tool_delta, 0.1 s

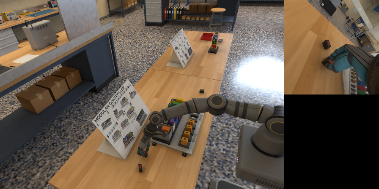R -48 853 601, 0 100 0, -74 0 -67, 11, tips 13 29 103, 17 53 104, 3 53 105. Base. Camera 889, -4 60 80, 100 7 0

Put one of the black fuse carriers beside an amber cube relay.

R502476445500500495489t503522491i500485494m501493497 B500500500
